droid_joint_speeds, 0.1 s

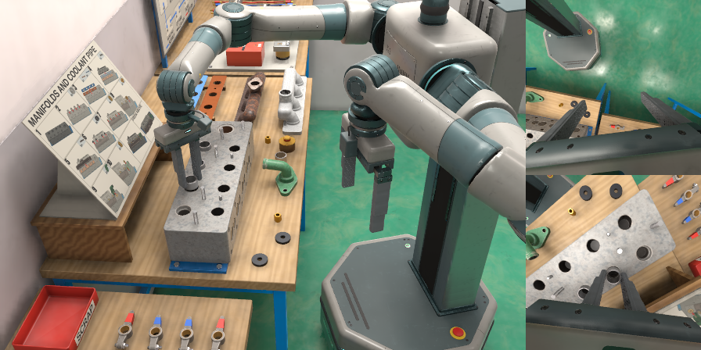R joints 96 5 -95 71 -83 87 -55, 673 45 142, 0 0 -100, 87 50 0, 34. L joints 128 79 -96 134 -63 107 -117, 354 401 289, 0 0 -100, -7 100 0, 128. Torso joints 616. Base. Camera 660 1167 970, -12 -79 -60, -98 18 -4

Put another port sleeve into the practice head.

[-0.03, 0.02, -0.01, 0.05, -0.02, -0.03, 0.03, 0.81, 0.00, 0.00, 0.00, 0.00, 0.00, 0.00, 0.00, 0.00, 0.000, 0.000, 0.000, 0.00]
